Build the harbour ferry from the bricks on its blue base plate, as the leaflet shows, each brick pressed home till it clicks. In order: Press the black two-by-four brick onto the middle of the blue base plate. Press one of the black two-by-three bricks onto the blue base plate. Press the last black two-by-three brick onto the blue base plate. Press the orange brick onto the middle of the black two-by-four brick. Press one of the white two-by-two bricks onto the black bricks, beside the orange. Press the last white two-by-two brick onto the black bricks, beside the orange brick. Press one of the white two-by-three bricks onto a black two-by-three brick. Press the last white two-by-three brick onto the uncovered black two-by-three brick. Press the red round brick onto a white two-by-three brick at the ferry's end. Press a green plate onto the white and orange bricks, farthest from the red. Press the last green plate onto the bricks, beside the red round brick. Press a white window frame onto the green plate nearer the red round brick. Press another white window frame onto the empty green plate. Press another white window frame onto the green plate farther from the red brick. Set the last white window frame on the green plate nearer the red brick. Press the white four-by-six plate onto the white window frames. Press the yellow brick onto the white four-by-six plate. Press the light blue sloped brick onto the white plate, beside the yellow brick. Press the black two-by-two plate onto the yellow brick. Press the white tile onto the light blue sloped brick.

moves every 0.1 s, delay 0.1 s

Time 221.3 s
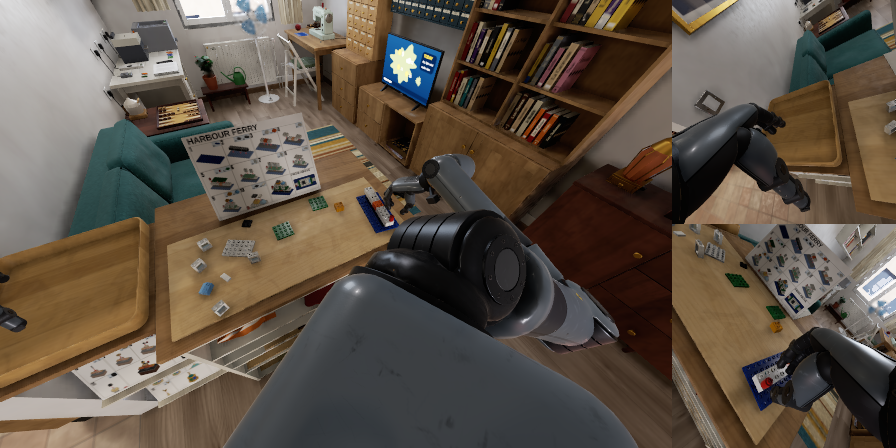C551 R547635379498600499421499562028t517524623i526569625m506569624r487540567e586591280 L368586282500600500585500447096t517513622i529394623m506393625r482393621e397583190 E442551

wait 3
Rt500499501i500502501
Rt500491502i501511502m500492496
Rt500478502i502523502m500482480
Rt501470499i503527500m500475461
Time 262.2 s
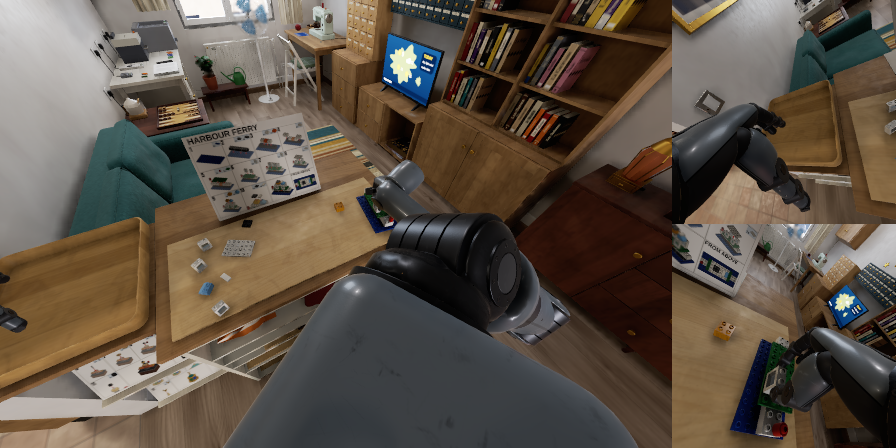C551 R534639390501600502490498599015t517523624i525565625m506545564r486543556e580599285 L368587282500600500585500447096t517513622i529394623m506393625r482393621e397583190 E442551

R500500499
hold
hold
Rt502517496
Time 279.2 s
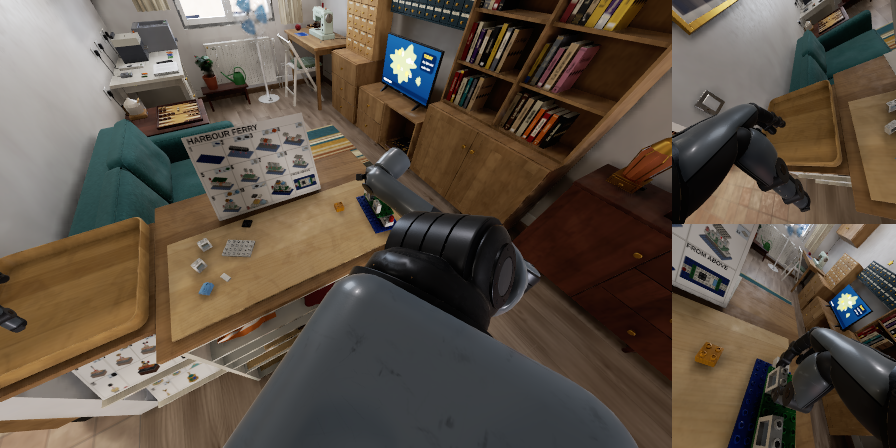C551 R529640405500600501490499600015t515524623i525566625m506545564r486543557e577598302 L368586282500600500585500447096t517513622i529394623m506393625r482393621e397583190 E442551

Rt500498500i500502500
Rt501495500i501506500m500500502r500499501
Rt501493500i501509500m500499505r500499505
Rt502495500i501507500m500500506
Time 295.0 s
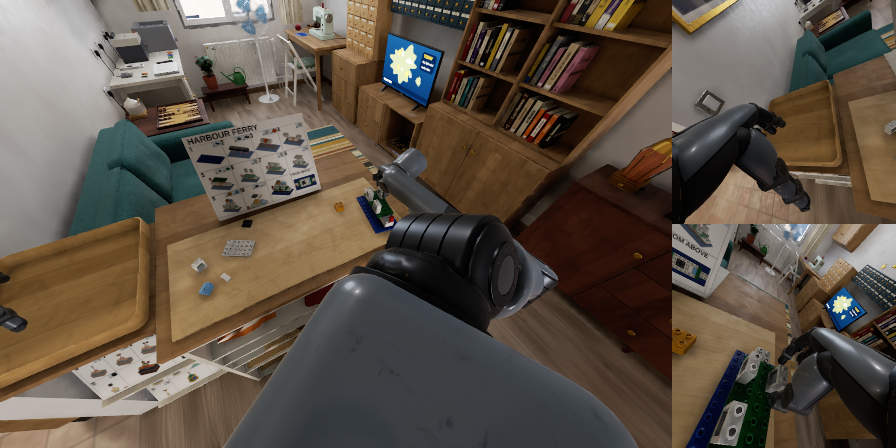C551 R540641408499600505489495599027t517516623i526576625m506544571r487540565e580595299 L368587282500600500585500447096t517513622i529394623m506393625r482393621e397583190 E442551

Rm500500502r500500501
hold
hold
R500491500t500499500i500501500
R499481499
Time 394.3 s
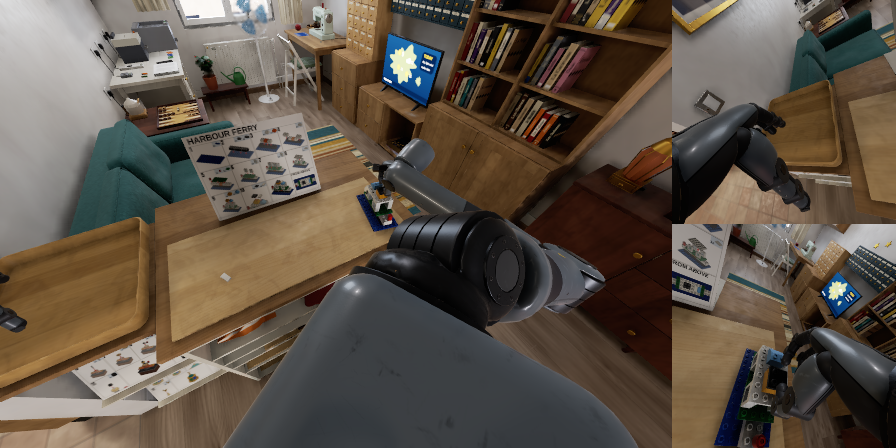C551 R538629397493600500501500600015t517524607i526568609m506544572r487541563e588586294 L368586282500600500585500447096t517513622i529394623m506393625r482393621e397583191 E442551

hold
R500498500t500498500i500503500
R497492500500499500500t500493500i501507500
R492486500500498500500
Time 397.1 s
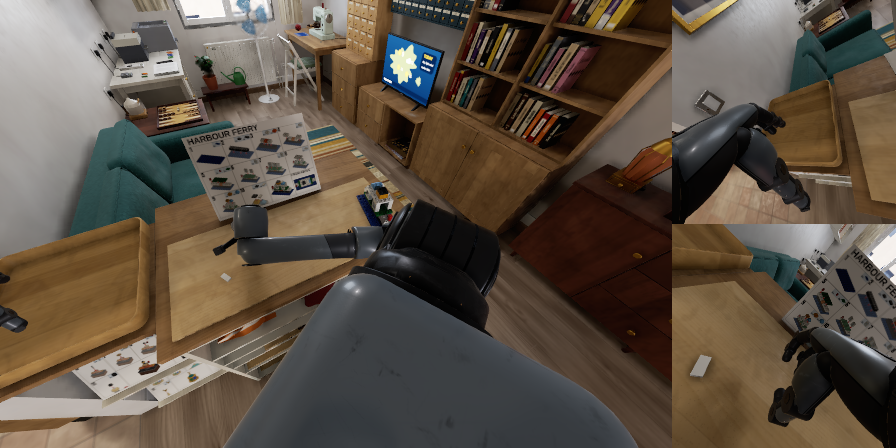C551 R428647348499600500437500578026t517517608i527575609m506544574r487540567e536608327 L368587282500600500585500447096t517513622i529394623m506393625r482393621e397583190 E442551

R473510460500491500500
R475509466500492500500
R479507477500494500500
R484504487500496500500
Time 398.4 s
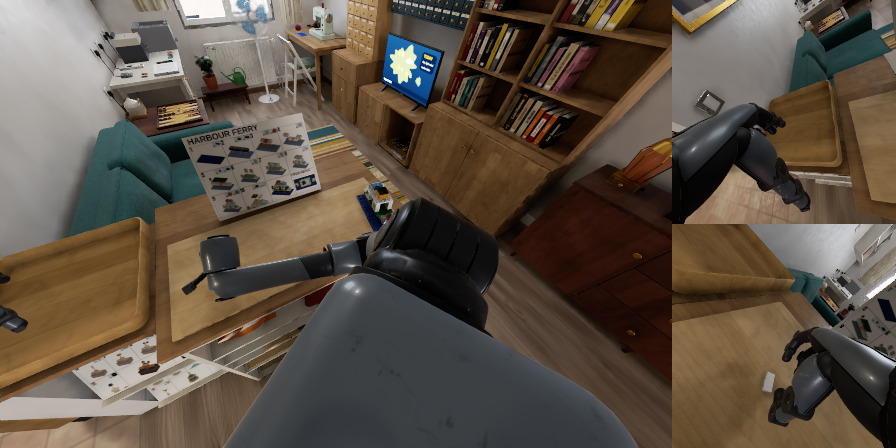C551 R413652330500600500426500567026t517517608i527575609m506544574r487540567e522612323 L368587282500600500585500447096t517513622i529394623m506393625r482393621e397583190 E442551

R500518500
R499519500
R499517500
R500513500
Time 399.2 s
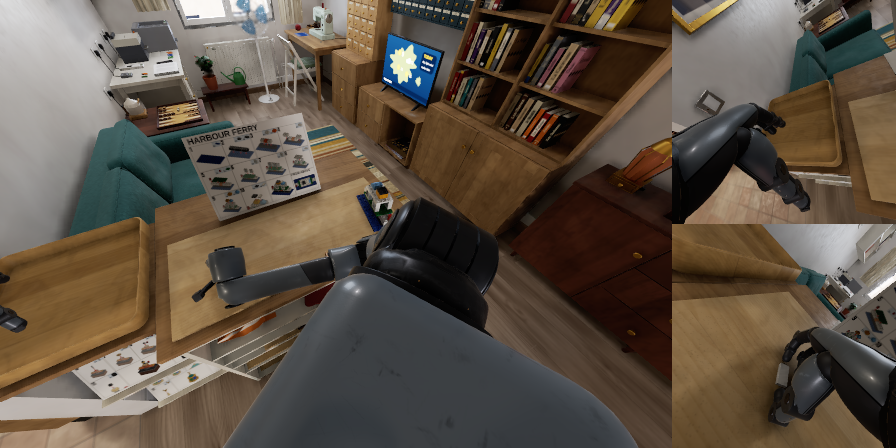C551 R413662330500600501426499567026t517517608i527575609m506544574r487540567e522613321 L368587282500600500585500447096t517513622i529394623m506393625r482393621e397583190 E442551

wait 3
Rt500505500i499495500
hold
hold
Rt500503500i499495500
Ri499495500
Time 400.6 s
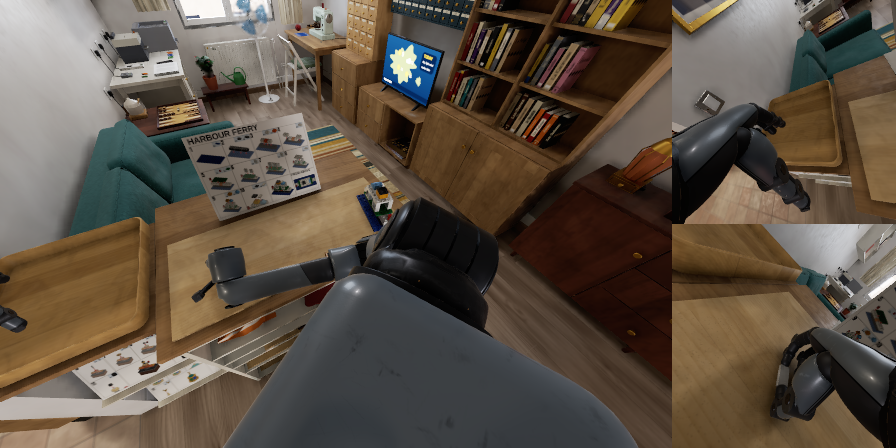C551 R413663330500600500426499567016t517522607i526566609m506544574r487540566e522613321 L368587282500600500585500447096t517513622i529394623m506393625r482393621e397583191 E442551

Rm500500497r500500498
hold
hold
R500497501
R501491501500499500500
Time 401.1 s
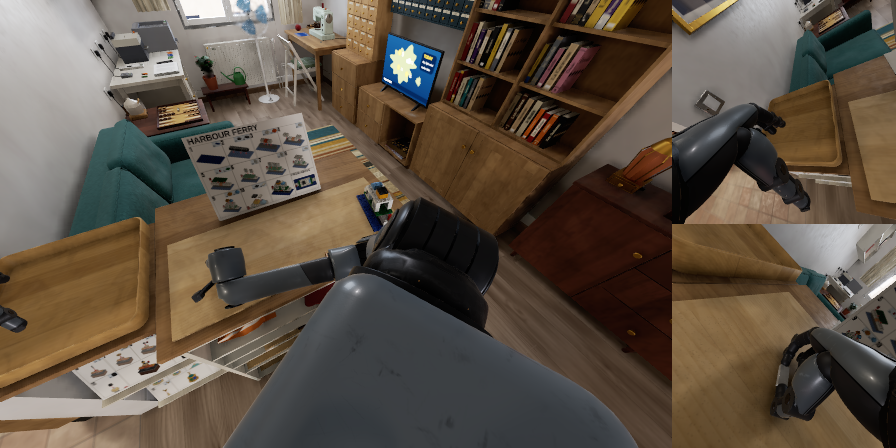C551 R413662330500600500426499567015t517523608i526566609m506544571r487540563e522613321 L368587282500600500585500447096t517513622i529394623m506393625r482393621e397583191 E442551

R505485504
R511481508500498500500t500502500i500497499m500500499r500500499
R520482521500495500500
R528485534500492500500e532480522
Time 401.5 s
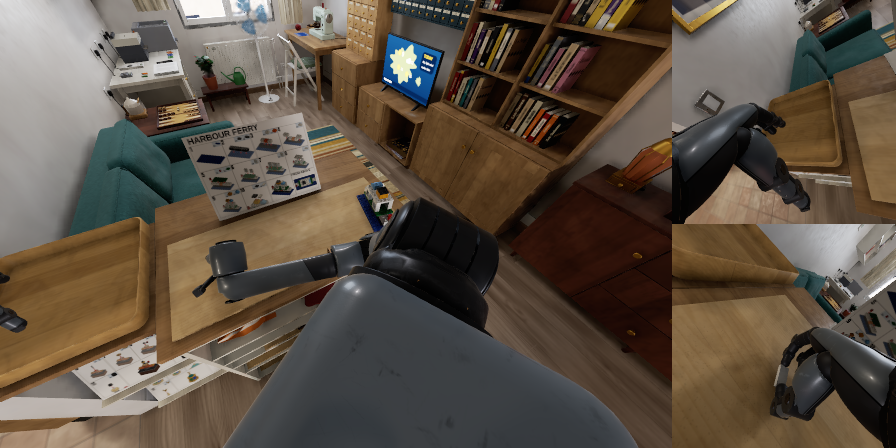C551 R415657332500600500425499566015t518523608i526566609m506544570r487540563e525612323 L368587282500600500585500447096t517513622i529394623m506393625r482393621e397583190 E442551

R531486542500491500500
R531486545500491500500
R531487544500491500500
R532487542500492500500
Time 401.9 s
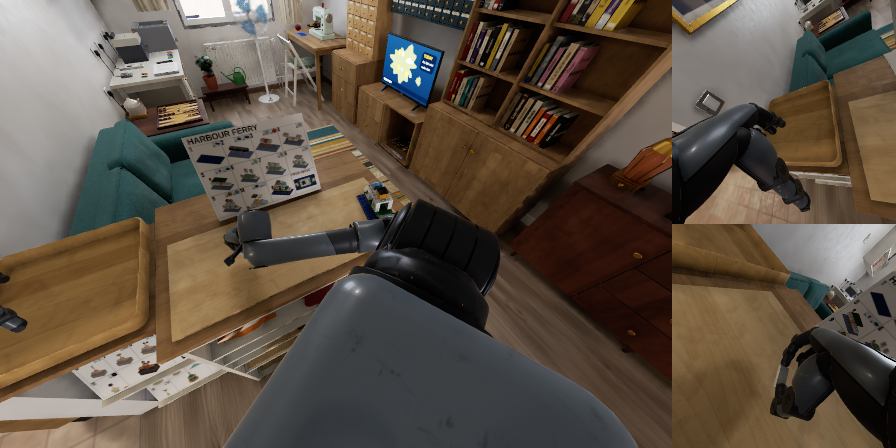C551 R427651348500600500417499556014t518524609i526565609m506544570r487540562e539602332 L368587282500600500585500447096t517513622i529394623m506393625r482393621e397583190 E442551

R535488540500492500500
R538489539500492500500
R540489538500492499500e530456511
R541489536500493499500e528452509
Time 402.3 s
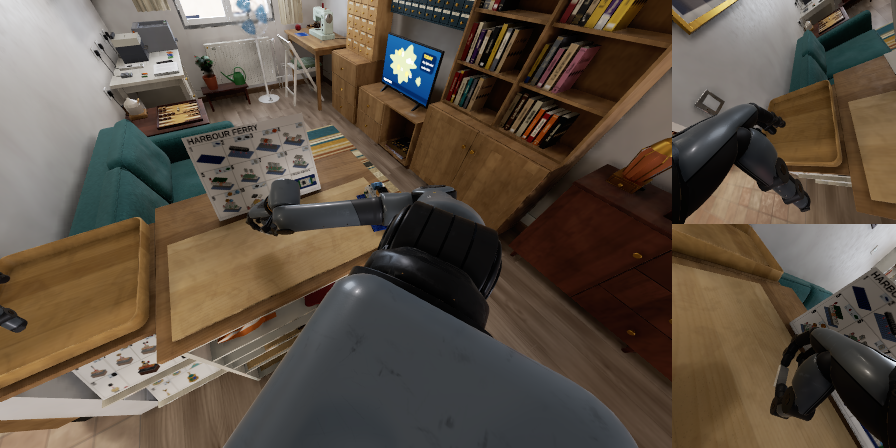C551 R442646366499600500411499545014t517524609i526565609m506544570r487540562e553588338 L368587282500600500585500447096t517513622i529394623m506393625r482393621e397583190 E442551

R543489533500493500500
R545490530500493500500
R546489528500493500500
R548489526500493499500
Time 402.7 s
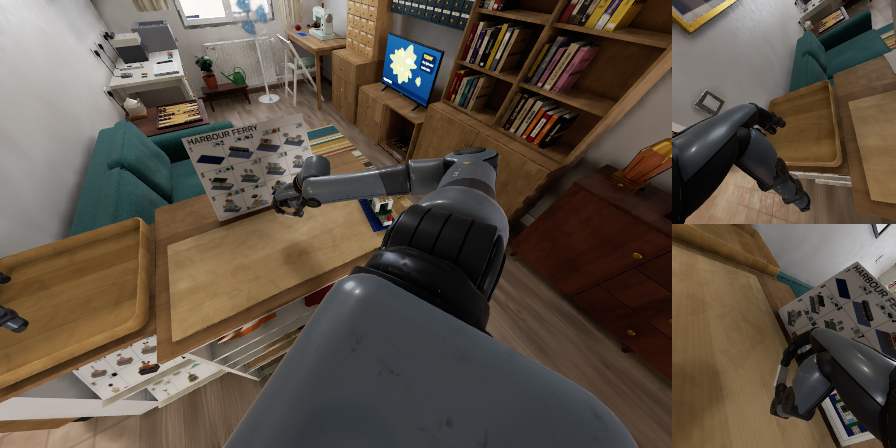C551 R461641380499600501406499535014t517524608i526565609m506544570r487540562e564567341 L368587282500600500585500447096t517513622i529394623m506393625r482393621e397583190 E442551

R549490524500493499500e512459494 Le500501500
R549490521500492499500e518486487
R551489518500492499500
R553488516499492500500
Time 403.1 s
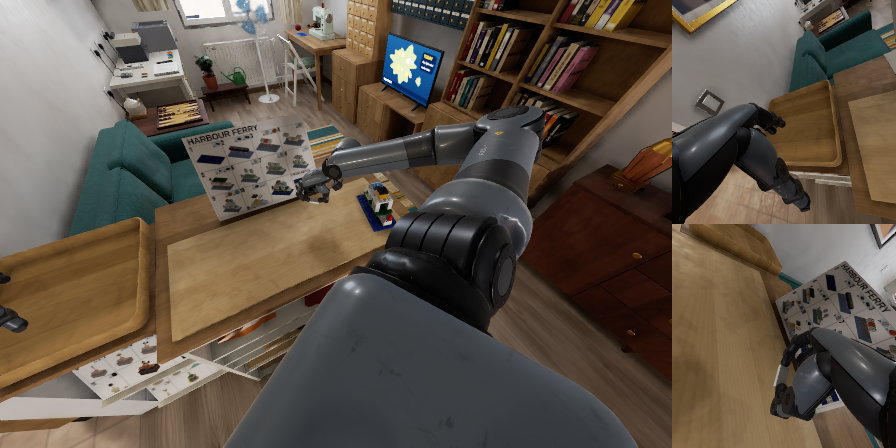C551 R481637391500600502403499524014t517524608i526565609m506544570r487540562e571551338 L368587282500600500585500447096t517513622i529394623m506393625r482393621e397583190 E442551

R555489513499492500500
R555488510499492499500
R555488508499491499500
R554488507499491499500
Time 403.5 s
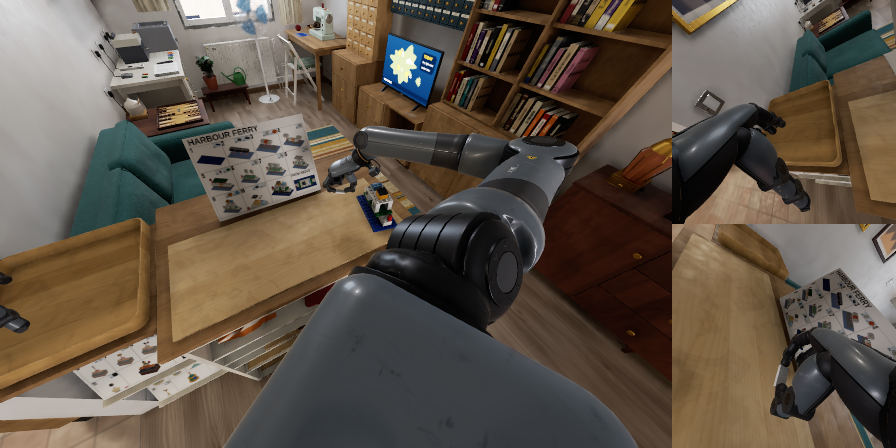C551 R503632397499600502401498513014t517524609i526565609m506544570r487540562e580559328 L368587282500600500585500447096t517513622i529394623m506393625r482393621e397584190 E442551

R553491512499491499500e504507494
R550494518499491499500e497505503
R540500520499492499500e491504511
R529507517499495499500
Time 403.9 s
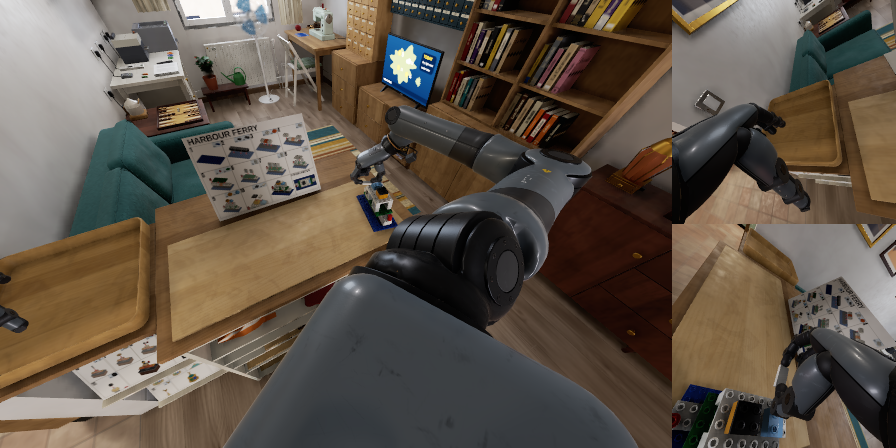C551 R525626403498600502400498499014t517524609i526565609m506544570r487540562e582561325 L368587282500600500585500447096t517513622i529394623m506393625r482393621e397583191 E442551

R517512510499497499500
R508512503
R503507500
R501502499500500499500
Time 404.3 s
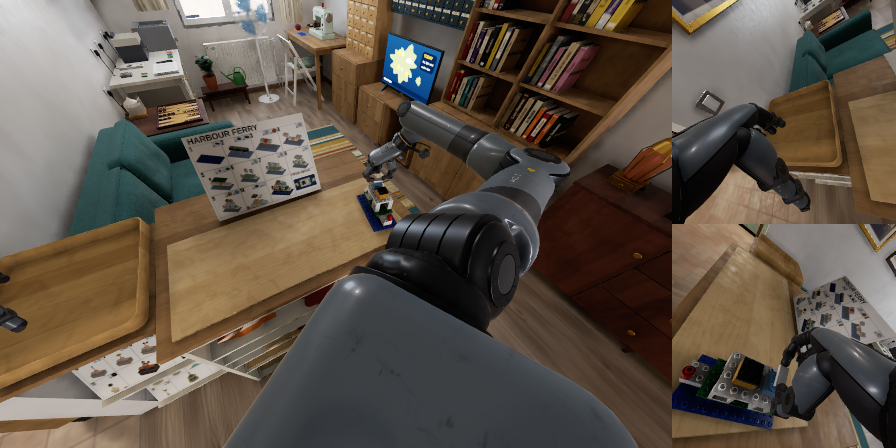C551 R534630408499600501400499494014t517524609i526565609m506544570r487540562e579563328 L368587282500600500585500447096t517513622i529394623m506393625r482393621e397583190 E442551

hold
hold
hold
hold
hold
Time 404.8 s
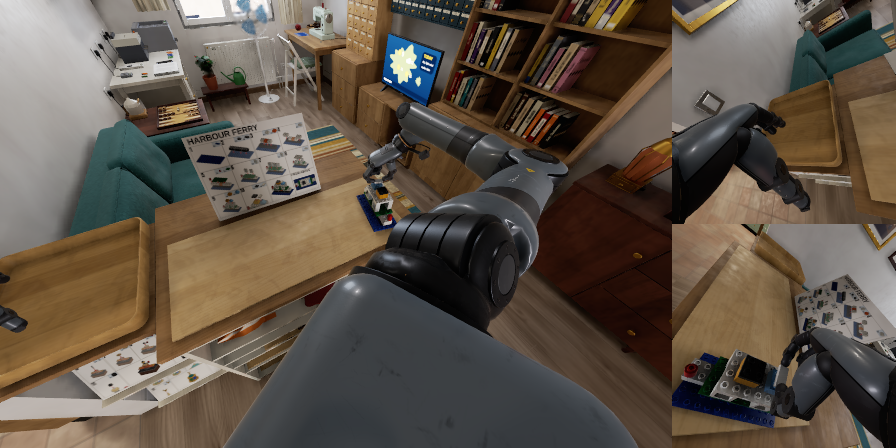C551 R534630408500600501400500494014t517524609i526565609m506544570r487540562e579564329 L368587282500600500585500447096t517513622i529394623m506393625r482393621e397583190 E442551

R500501500504499494500
R500502500507498488500
R499503499506498490500
R499504498504499495500
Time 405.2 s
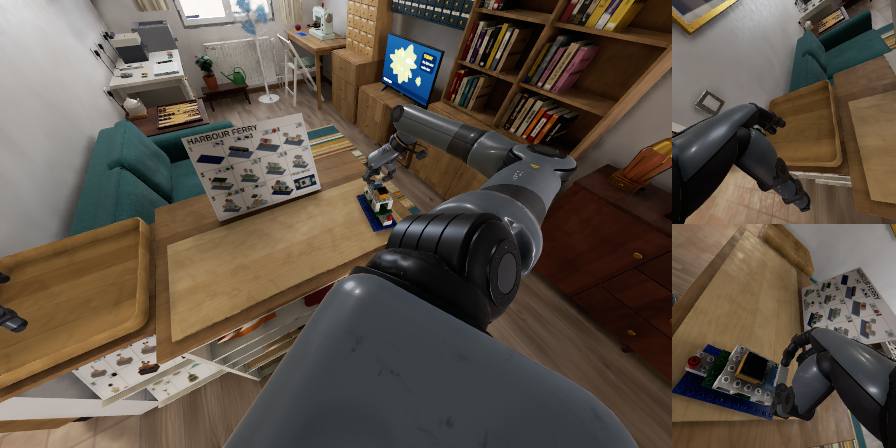C551 R534631408510599508401511492014t517524609i526565609m506544570r487540562e580561328 L368587282500600500585500447096t517513622i529394623m506393625r482393621e397583190 E442551

R499503498
R500502498
R501501498
R501501498
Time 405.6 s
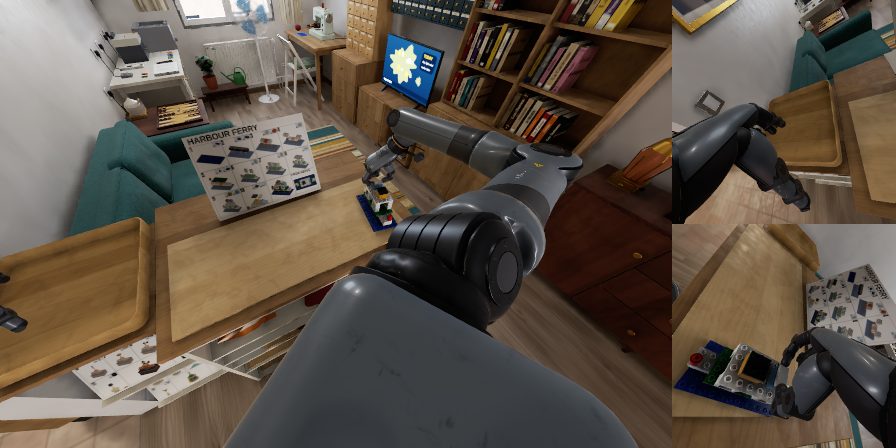C551 R534632407512599510401513492014t517524609i526565609m506544570r487540562e581560327 L368587282500600500585500447096t517513622i529394623m506393625r482393621e397583190 E442551

R502500499
R502500501
R500500502
R498500502
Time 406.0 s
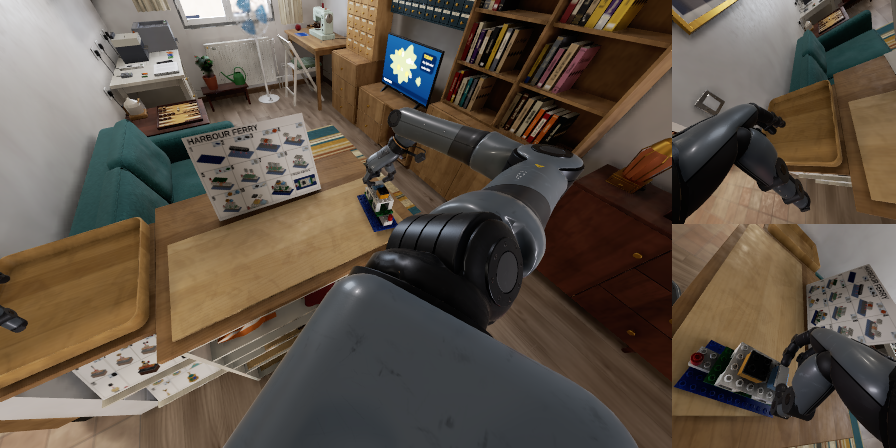C551 R535632408512599510401513492014t517524609i526565609m506544570r487540562e581560327 L368587282500600500585500447096t517513622i529394623m506393625r482393621e397583191 E442551

R499500501
R500500499
hold
hold
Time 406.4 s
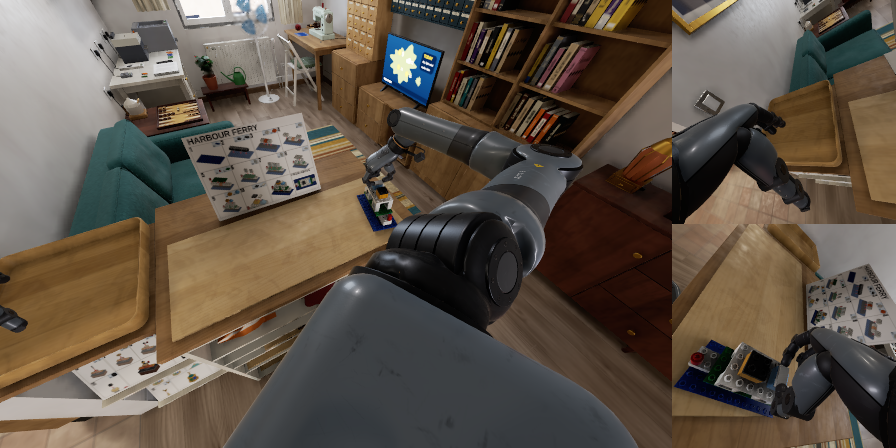C551 R535632407512599510401513492014t517524609i526565609m506544570r487540562e581560327 L368587282500600500585500447096t517513622i529394623m506393625r482393621e397583190 E442551

hold
hold
hold
R500501498499501500500
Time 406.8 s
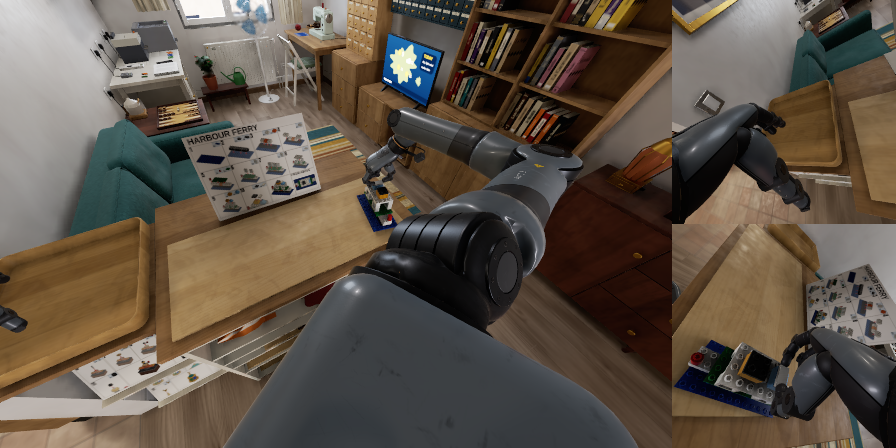C551 R534632407512599510401513492014t517524609i526565609m506544570r487540562e581560327 L368587282500600500585500447096t517513622i529394623m506393625r482393621e397583190 E442551

hold
R501501498499501500500
R502501500500501500500
R501501501
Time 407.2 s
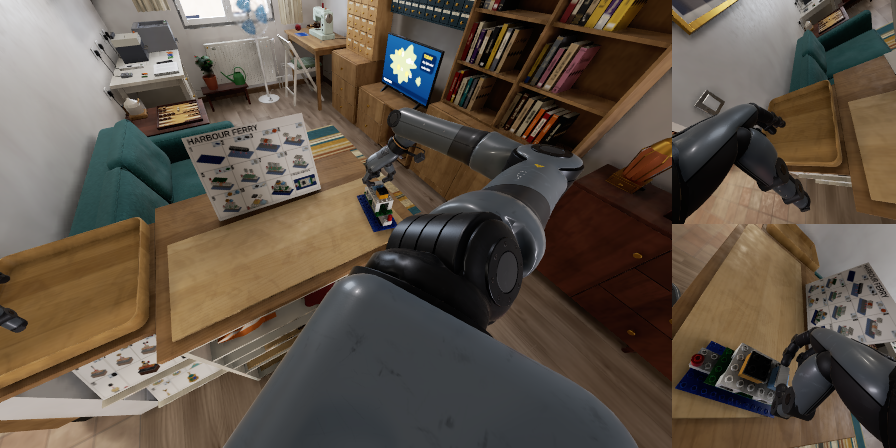C551 R535632407512599509401513493014t517524608i526566609m506544570r487540562e581560327 L368587282500600500585500447096t517513622i529394623m506393625r482393621e397583190 E442551

R500501502
R499501501e499496502
R498501500
R499501499
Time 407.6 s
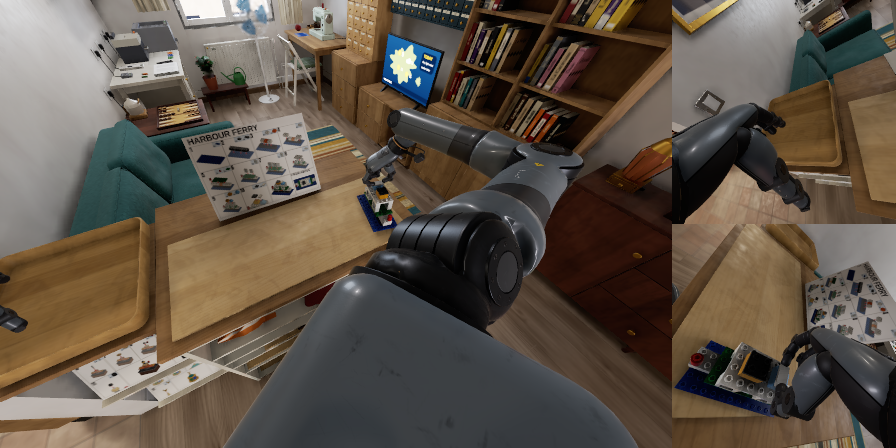C551 R535632407513599509401513493014t517524608i526565609m506544570r487540562e581560328 L368587282500600500585500447096t517513622i529394623m506393625r482393621e397583191 E442551

R500500498
R500500499
R500500501
hold
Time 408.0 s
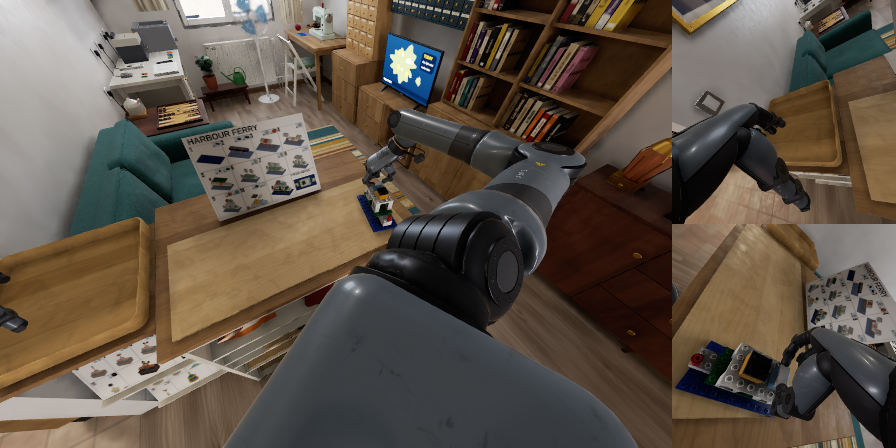C551 R535632407513599509401513493014t517524608i526565609m506544570r487540562e581559327 L368587282500600500585500447096t517513622i529394623m506393625r482393621e397583190 E442551

hold
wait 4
R500501501
hold
hold
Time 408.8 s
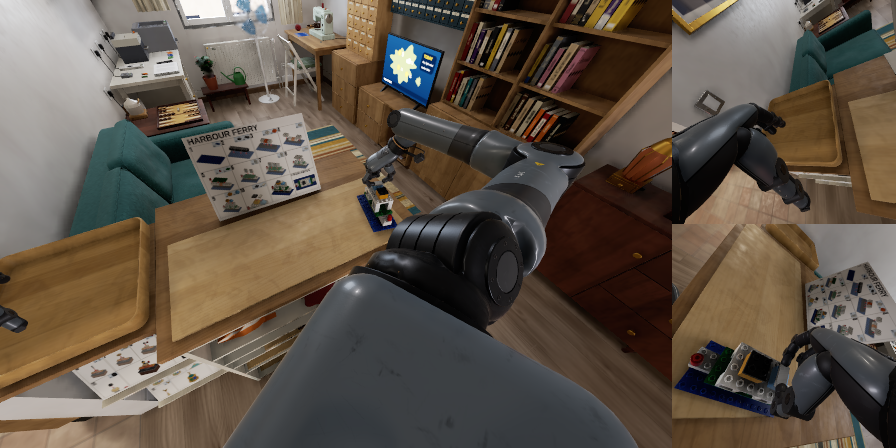C551 R535632407512599509401513493014t518524608i526565609m506544570r487540562e581560328 L368587282500600500585500447096t517513622i529394623m506393625r482393621e397583191 E442551

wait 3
Rt500507497i500494498
Rt500508497i499493497
Rt500503499i500498499
Rt500499500i500501500
Rt501498500i500502500
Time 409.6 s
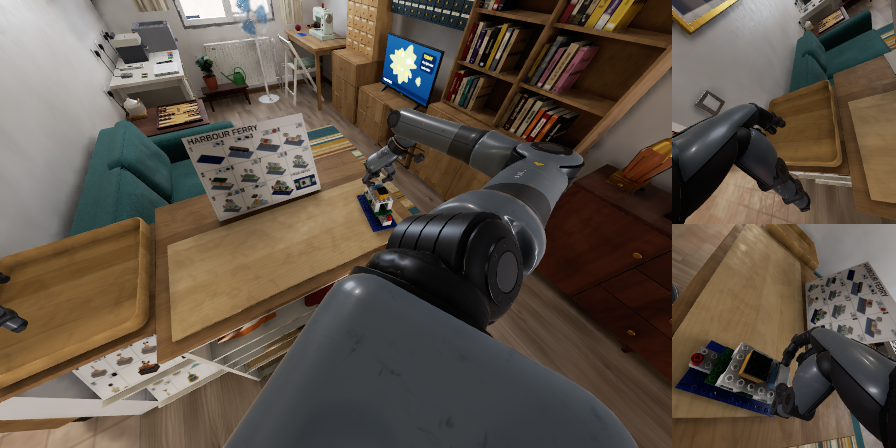C551 R535633407513599509401513493014t517524608i526565609m506544570r487540562e581560328 L368587282500600500585500447096t517513622i529394623m506393625r482393621e397583191 E442551

Rt500497500i500502500
Rt500496500i500503500
Rt500495500i500506500m500500501r500500501
Rt500498499m500500503r500500503
Rm500500504
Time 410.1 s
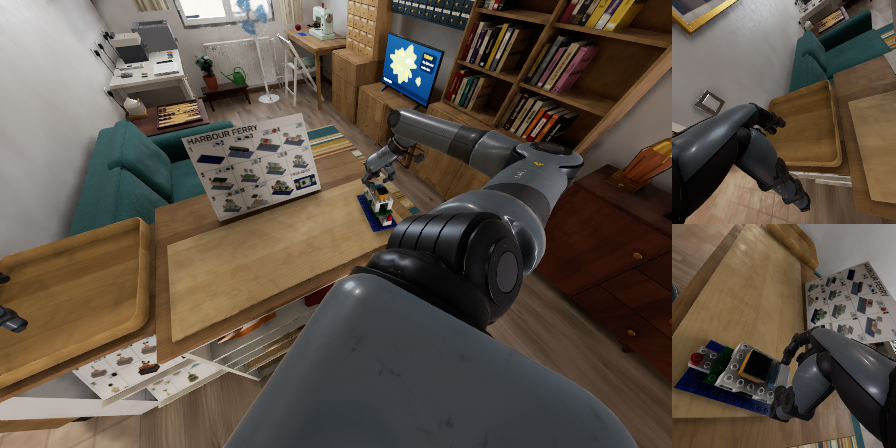C551 R535633407512599509401513493020t517520608i526569609m506544570r487540562e581560327 L368587282500600500585500447096t517513622i529394623m506393625r482393621e397583190 E442551

Rr500500503
Rm500500502
hold
Rm500500501r500500501
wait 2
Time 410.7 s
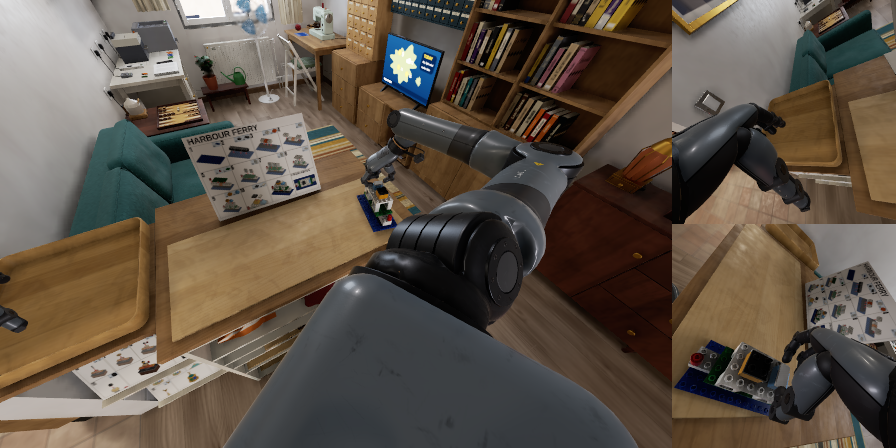C551 R535633407512599509401513493022t517519607i526573609m506544574r487540566e581560328 L368587282500600500585500447096t517513622i529394623m506393625r482393621e397583190 E442551

R500496500
R500493500499501501500t500503500i500498500
R502493500495504507500t500508500i499492500
R504496500491508513500t500512500i499488500
R504499500493506510500
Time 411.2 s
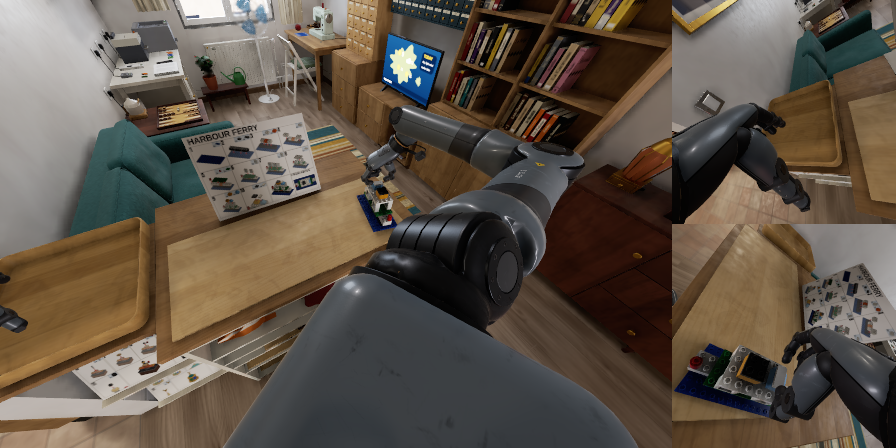C551 R535631407509599506401509496018t517522607i526570609m506544574r487540567e581560327 L368587282500600500585500447096t517513622i529394623m506393625r482393621e397583191 E442551

R502501501497502504500i500495500
Rt500496499i500499499
Rt501502497i500492496m500500498r500500498
Rt500498500i500499500m500500501r500499500
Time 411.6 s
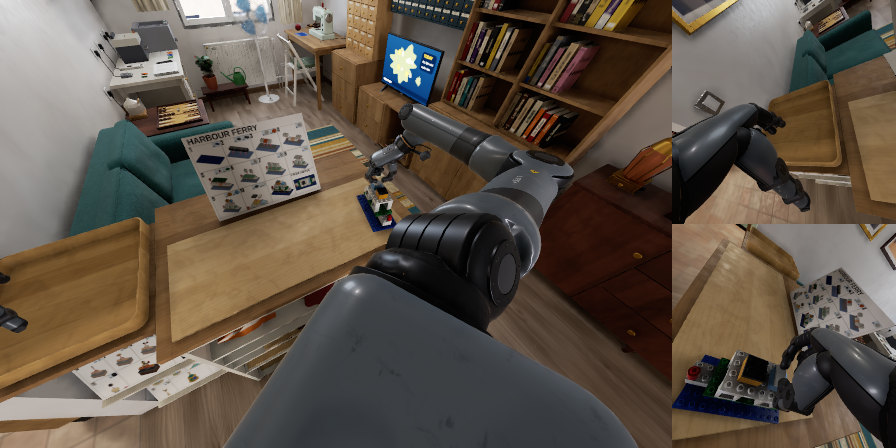C551 R535631407499600499400499501005t517531607i525561609m506544575r487540567e580564327 L368587282500600500585500447096t517513622i529394623m506393625r482393621e397583190 E442551

Rt500501501i500501501m500500501r500500501
Rt499500501i500503502r500500501
R500501500t501506498i500495498m500500498r500501499
R500503500t500502500i500501500m500501500r500501500
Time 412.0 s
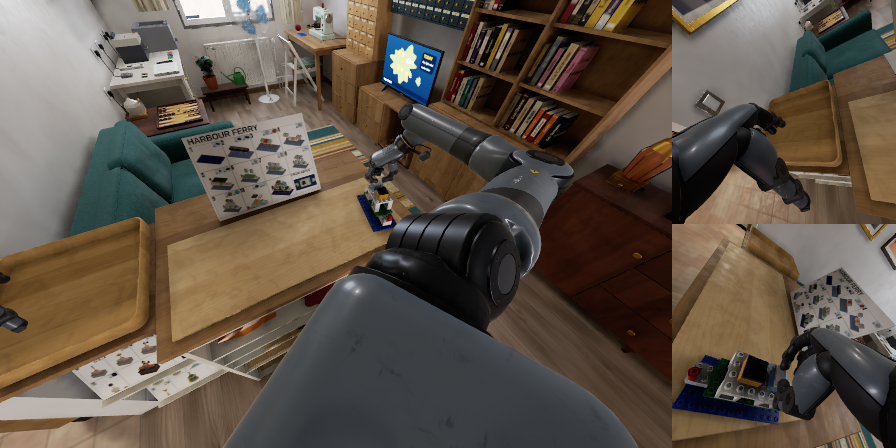C551 R535631407500600499400500501005t517530607i525560608m506544575r487540567e580563328 L368587282500600500585500447096t517513622i529394623m506393625r482393621e397583190 E442551

R500504500i500502501m500501500r500500501
R500506499m500500501r500500501
R500507499
R500508500
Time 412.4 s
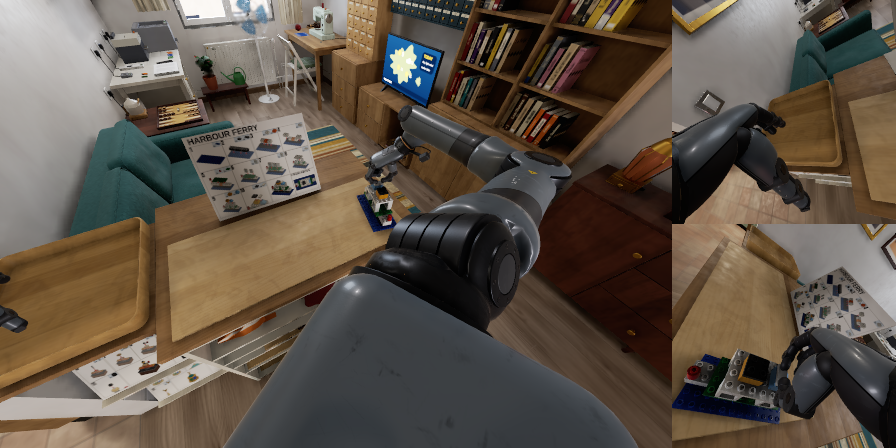C551 R535632407500600499400500501002t518533607i525559608m506544575r487541567e580564328 L368587282500600500585500447096t517513622i529394623m506393625r482393621e397583191 E442551

R500509500t500499501
Ri500502502
Rt499499502i500503502
Ri500503503
Rt499500503i500504503
hold
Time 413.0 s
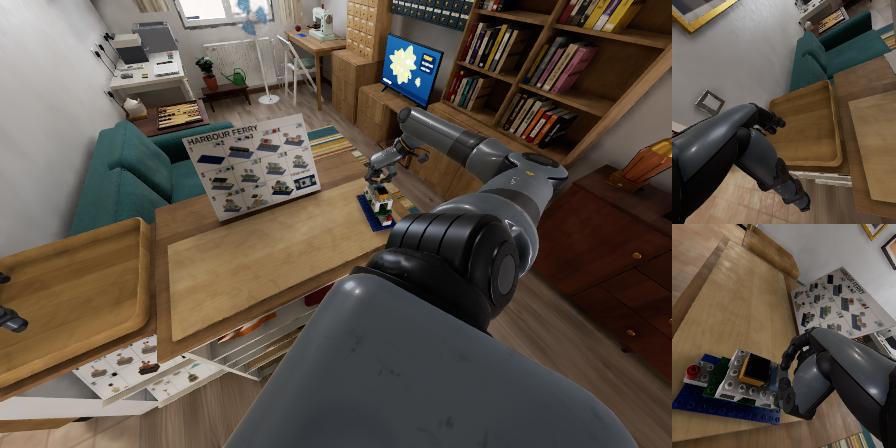C551 R535633408499600499400499501002t517533606i525559608m506544575r487541567e579565329 L368587282500600500585500447096t517513622i529394623m506393625r482393621e397583191 E442551

Ri500504504
Rt499499504i500504504
Ri500504504
R501508500i500505503
R500502500t499498503
R501492499t500497503
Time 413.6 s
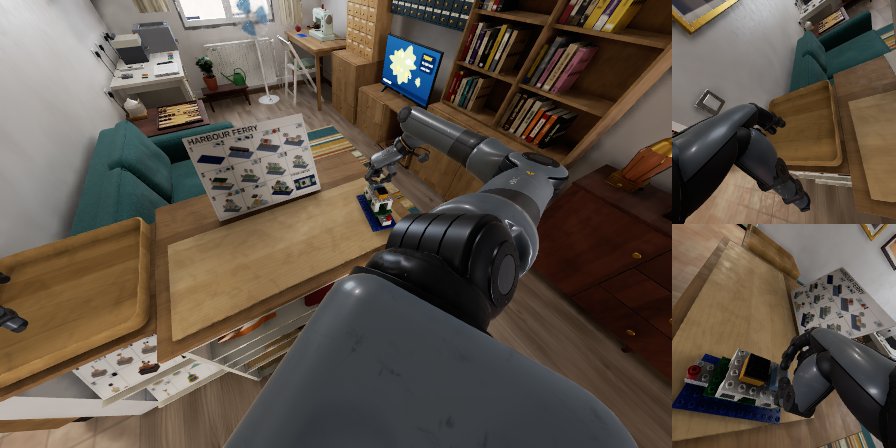C551 R535632408499600499400499501001t517534608i525560609m506544575r487541567e579565329 L368587282500600500585500447096t517513622i529394623m506393625r482393621e397583191 E442551

R502478497e508486494
R505466491t500497499i500501499
R512469476t500493499i500504498e519495475
R520479463t500488498i501509498e523513461 L501499498
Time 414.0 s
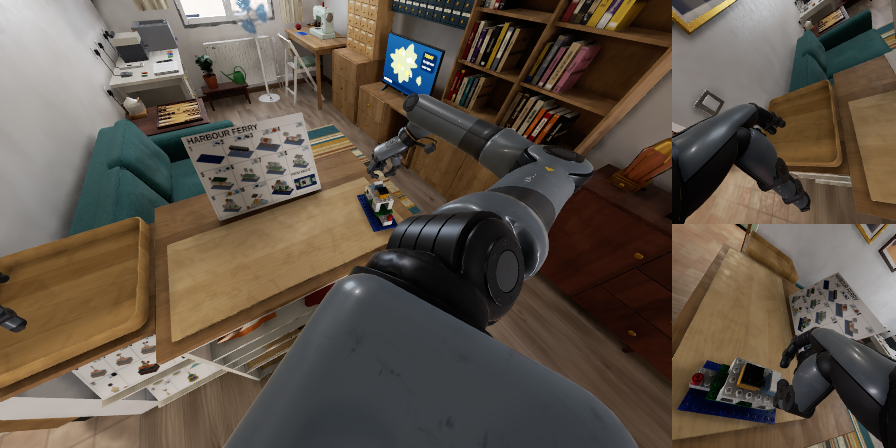C551 R537622404500600499400500501007t517530610i525564611m506544575r487541567e583560325 L368586282500600500585499447096t517513622i529394623m506393625r482393621e397583190 E442551

R524485458500501500500t500485501i501514500e520527455 L501500500
R524488460t500483507i501517508e513533456
R519491468t500484513i501518516e506529466
R512494477t500483512i501517513e501521478 L499501499
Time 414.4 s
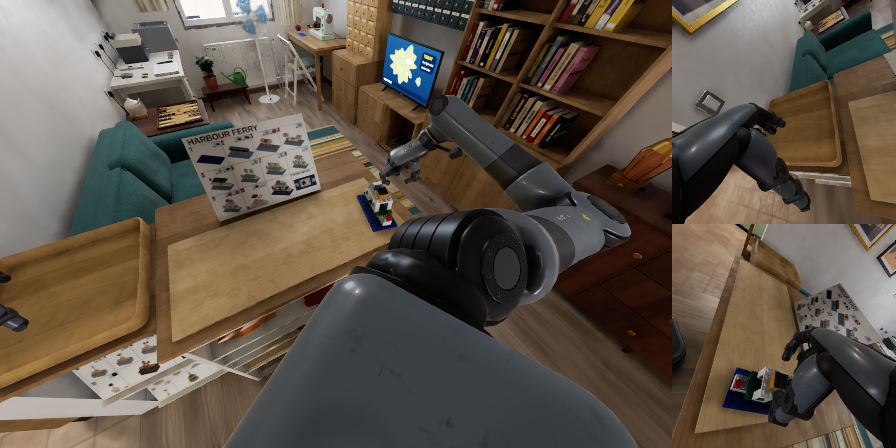C551 R546616388500600500400500502033t517513613i527581615m506544575r487541567e591569307 L368587282500600500585500447096t517513622i529394623m506393625r482393621e397583191 E442551

R505497487t500481508i501517507e499512489 L499500499
Rt500482502i501511501
Ri501509499
hold
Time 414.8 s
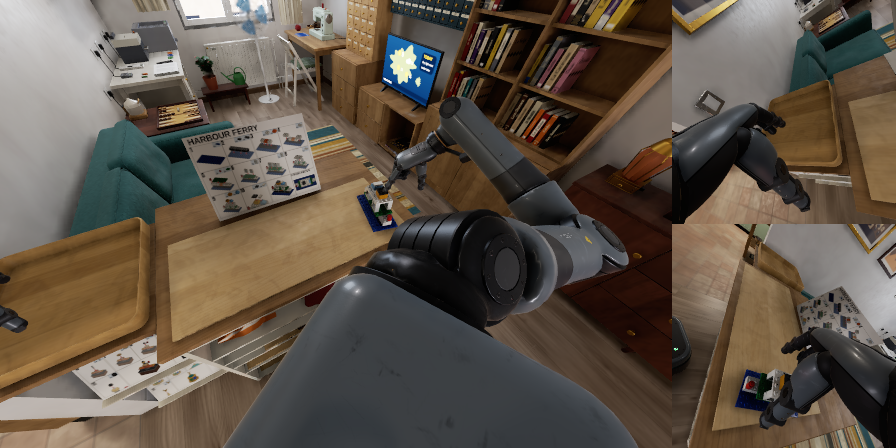C551 R549615383500600499400500501065t517491623i529602625m506544575r487541567e591575301 L368587282500600500585500447096t517513622i529394623m506393625r482393621e397583191 E442551

Ri500503499
hold
hold
hold
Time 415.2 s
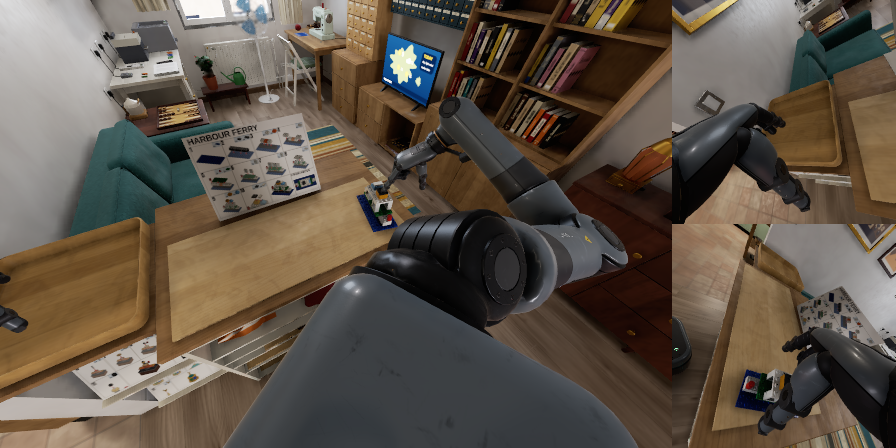C551 R548615383500600499400500501070t517487622i529605624m506544575r487541567e591575301 L368587282500600500585500447096t517513622i529394623m506393625r482393621e397583190 E442551

hold
hold
hold
hold
